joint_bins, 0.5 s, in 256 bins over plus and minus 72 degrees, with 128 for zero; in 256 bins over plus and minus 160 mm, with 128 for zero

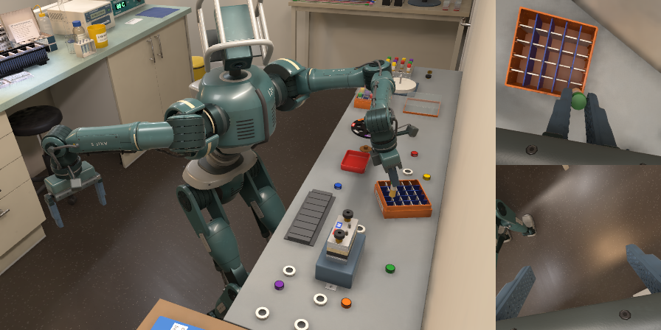R joints 121 27 69 110 62 86 40, 57 -589 192, 0 0 -100, 0 -100 0, 110. L joints 103 24 -98 87 84 -94 106, 540 133 133, 22 23 -95, 71 -70 0, 17. Torso joints 343. Base. Camera 1036 -901 915, -61 57 -55, 70 71 -5

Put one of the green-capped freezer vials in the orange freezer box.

128 128 128 128 128 128 128 255 123 129 126 130 123 132 129 28 128 128 128 128
